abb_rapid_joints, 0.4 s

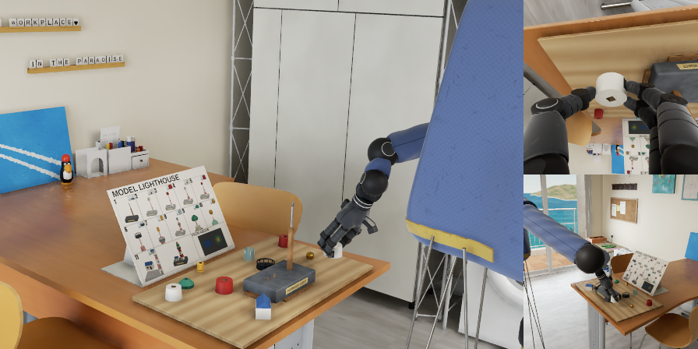R joints 52 60 -84 120 -51 -53 43, 652 -314 107, 48 -4 -88, 7 100 0, 46, tips 0 -35 176, 15 34 178, -15 33 178. Torso joints 860. Base. Camera -432 1226 834, 65 -71 -26, -73 -68 4
MoveAbsJ [52.3,60.0,-84.3,120.0,-50.8,-52.6,43.2], vmax, fine, tool0;
g_MoveTo 45.7;
Set_thumb [0.0,-34.9,176.3];
Set_index [15.2,33.6,178.2];
Set_middle [-15.2,33.1,178.2];
Set_torso [859.6];
Set_base [0.0,0.0,0.0];

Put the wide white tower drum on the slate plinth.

MoveAbsJ [58.9,64.9,-83.0,123.5,-49.4,-35.2,18.6], vmax, fine, tool0;
g_MoveTo 30.8;
Set_thumb [0.0,-19.4,171.8];
Set_index [15.2,20.5,175.2];
Set_middle [-15.2,20.0,175.2];
Set_torso [858.7];
